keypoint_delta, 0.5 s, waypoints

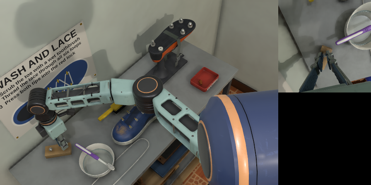R -377 1077 596, 0 100 0, 69 0 -72, 14. Base. Camera 1132, -6 79 61, 100 7 0

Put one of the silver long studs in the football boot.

R644399582456483535444494567 B500500500
